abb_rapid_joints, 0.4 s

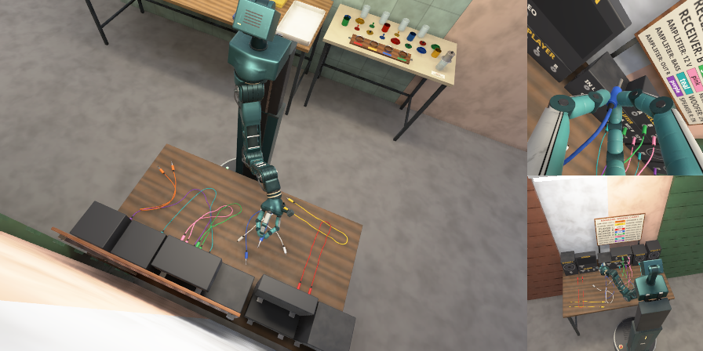R joints -39 19 122 6 -82 83, 541 286 293, 92 4 -39, 19 -91 36, 8, tips 0 -16 152, 10 6 151, -8 5 151. Torso joints 687. Base. Camera 870 305 1374, -47 -10 -88, -39 91 11
MoveAbsJ [-39.0,18.6,121.6,6.4,-82.3,83.2], vmax, fine, tool0;
g_MoveTo 7.7;
Set_thumb [0.0,-15.9,151.7];
Set_index [9.6,5.6,150.6];
Set_middle [-8.2,4.7,150.9];
Set_torso [686.6];
Set_base [0.0,0.0,0.0];

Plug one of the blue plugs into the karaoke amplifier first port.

MoveAbsJ [-44.1,23.7,129.0,-3.3,-83.2,83.9], vmax, fine, tool0;
g_MoveTo 0.0;
Set_thumb [1.0,-0.8,143.7];
Set_index [-8.5,-5.5,137.5];
Set_middle [8.0,-2.4,140.7];
Set_base [0.1,0.0,0.0];
